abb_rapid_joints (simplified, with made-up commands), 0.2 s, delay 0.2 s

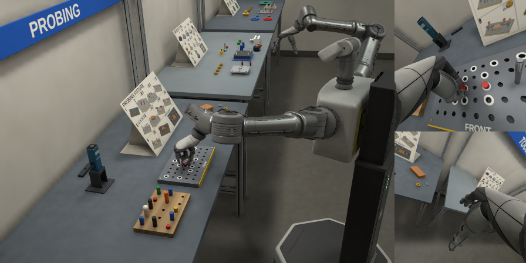R joints 9 110 19 122 98 -72 41, 509 -443 297, 0 0 -100, 100 0 0, 104, tips 9 -10 133, 25 112 135, 7 113 135, -11 113 131. L joints 88 86 -93 111 -118 74 -85, 573 419 37, 0 0 -100, -71 -70 0, 5, tips 16 -35 134, 17 -63 135, 7 -48 68, -11 -47 60. Torso joints 585. Base. Camera -357 1549 1000, 53 -70 -48, -81 -58 -5
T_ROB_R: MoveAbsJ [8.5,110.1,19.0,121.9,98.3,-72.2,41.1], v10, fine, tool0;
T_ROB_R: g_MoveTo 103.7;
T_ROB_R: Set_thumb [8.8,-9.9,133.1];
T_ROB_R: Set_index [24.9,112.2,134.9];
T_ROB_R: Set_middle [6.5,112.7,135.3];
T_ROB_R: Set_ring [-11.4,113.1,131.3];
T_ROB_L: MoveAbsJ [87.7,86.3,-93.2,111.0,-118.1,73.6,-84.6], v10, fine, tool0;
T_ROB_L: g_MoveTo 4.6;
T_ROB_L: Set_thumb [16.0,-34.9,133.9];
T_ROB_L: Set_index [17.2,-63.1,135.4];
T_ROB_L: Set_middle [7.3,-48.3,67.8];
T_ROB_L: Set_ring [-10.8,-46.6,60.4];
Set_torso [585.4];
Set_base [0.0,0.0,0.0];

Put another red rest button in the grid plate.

T_ROB_L: MoveAbsJ [87.6,86.3,-93.2,111.0,-118.2,73.6,-84.5], v10, fine, tool0;
T_ROB_L: g_MoveTo 7.9;
T_ROB_L: Set_thumb [15.8,-31.9,134.0];
T_ROB_L: Set_index [17.4,-66.2,135.6];
T_ROB_L: Set_middle [7.3,-48.3,68.5];
Set_base [-0.1,-0.1,0.0];
